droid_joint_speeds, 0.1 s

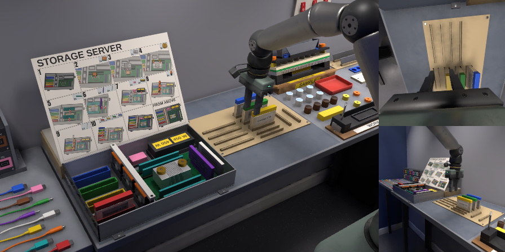R joints 0 37 -2 89 2 55 -93, 613 -13 109, 0 0 -100, 100 0 0, 36. Torso joints 533. Camera -227 790 825, 68 -46 -57, -53 -85 4

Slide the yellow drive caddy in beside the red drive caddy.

[0.30, 0.15, 0.00, -0.26, 0.00, 0.10, -0.29, 0.67, 0.000]
